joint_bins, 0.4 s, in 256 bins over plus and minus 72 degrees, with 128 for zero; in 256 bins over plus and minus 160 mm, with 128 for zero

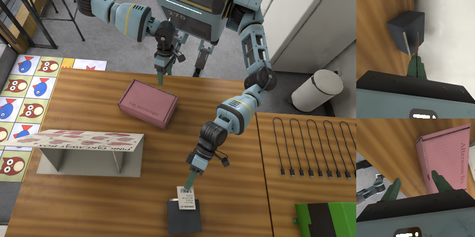R joints 131 12 -98 114 81 -76 13, 422 37 116, 24 13 -96, 97 -1 24, 80. L joints 105 36 -70 62 -134 41 -57, 820 326 138, 84 -2 -54, 54 -3 84, 0. Torso joints 357. Base. Camera 933 274 889, -40 -11 -91, -42 90 8

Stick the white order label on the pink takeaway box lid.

129 125 134 89 154 113 85 55 127 141 132 149 182 130 76 0 128 128 128 128
